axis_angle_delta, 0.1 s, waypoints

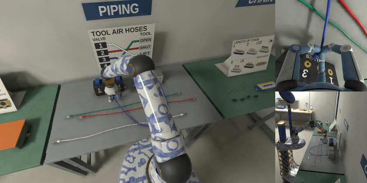R 585 166 888, 5 -1 -100, -4 100 -1, 2, tips 0 -10 133, 8 5 132, -6 5 132. Base. Camera 15 132 1605, 63 -16 -76, -25 -97 0

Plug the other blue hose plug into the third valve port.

position: 1.0 0.0 0.1; rotation: 0.15 -0.40 0.90 0.3; gripper: 0.6; thumb: 0.0 1.6 -1.3; index: -2.0 -1.2 -1.9; middle: 1.8 -1.2 -2.0
base: 0.0 0.0 0.0
